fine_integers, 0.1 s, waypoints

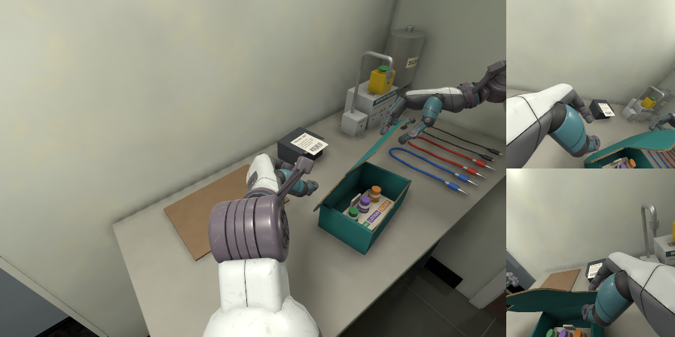R 933 -147 1042, -17 79 -59, 98 20 -2, 17, tips 21 32 153, 23 84 155, 9 54 93. L 866 178 1079, 15 -79 -59, -98 -20 2, 17, tips 22 -32 154, 23 -85 155, 9 -54 93. Base. Camera 527 395 1471, 71 -24 -67, -39 -92 -8
93253,-14710,104186,-14717,-17726,-7183,1658,2057,3225,15276,2255,8427,15498,851,5418,9311,86637,17821,107918,18483,-14880,9251,1739,2153,-3170,15367,2316,-8489,15511,860,-5408,9289,0,0,0

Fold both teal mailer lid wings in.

93174,-14820,104116,-14583,-17727,-7229,1684,2068,3216,15278,2269,8390,15477,846,5403,9377,86645,17740,107915,18570,-14822,9301,1803,2165,-3094,15333,2295,-8505,15474,858,-5413,9305,88,-551,36
